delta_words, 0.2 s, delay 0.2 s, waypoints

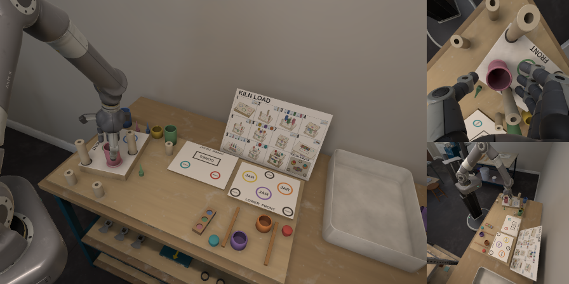R -337 745 761, -15 99 -5, -39 -1 92, 83, tips 0 -54 176, 30 52 178, 0 52 178, -30 53 178. Base. Camera 1711, 5 67 74, 100 -8 0

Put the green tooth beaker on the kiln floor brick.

R right 40 up 80 away 30 cw 10 tipright 2 open 3t500498500i500502500m500501500r500501500
